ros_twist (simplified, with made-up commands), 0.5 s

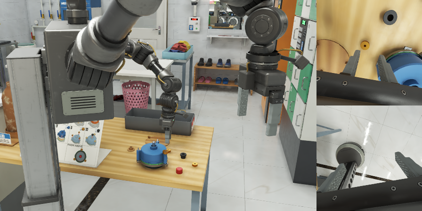R 416 -478 506, 0 0 -100, 0 -100 0, 110. L 462 325 83, 0 0 -100, -46 -89 0, 40. Base. Camera 30 -1045 765, 25 91 -33, 96 -26 1

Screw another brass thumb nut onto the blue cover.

right_twist: {linear: {x: 0.000, y: 0.000, z: 0.000}, angular: {x: 0.00, y: 0.00, z: 0.00}}
right_gripper: {position: 0.110}
left_twist: {linear: {x: 0.007, y: 0.015, z: -0.050}, angular: {x: -0.02, y: 0.00, z: 0.57}}
left_gripper: {position: 0.040}
cmd_vel: {linear: {x: 0.000, y: 0.000}, angular: {z: 0.000}}
